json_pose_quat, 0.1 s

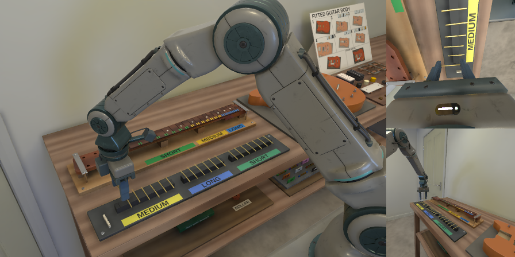R 507 314 54, 1 0 -100, -100 0 -1, 46. Base. Camera -45 468 650, 67 -45 -59, -54 -84 3
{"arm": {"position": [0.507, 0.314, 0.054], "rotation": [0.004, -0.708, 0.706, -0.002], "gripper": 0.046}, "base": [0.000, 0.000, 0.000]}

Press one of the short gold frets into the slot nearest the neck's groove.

{"arm": {"position": [0.543, 0.285, 0.070], "gripper": 0.036}}
